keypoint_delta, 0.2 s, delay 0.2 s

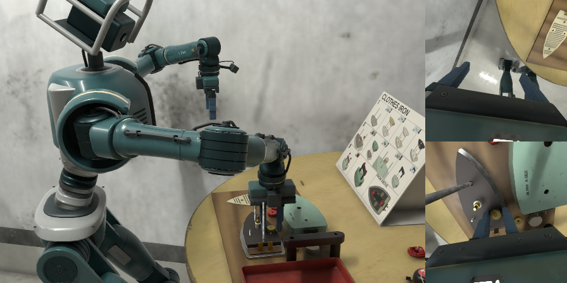R 126 634 1080, 0 100 0, 100 0 6, 28. L -22 458 1538, 0 100 1, 10 1 -99, 110. Base. Camera 1467, -1 35 94, 100 4 0

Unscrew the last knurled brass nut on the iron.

R500501500516499538484499461 L500501500 B500500500
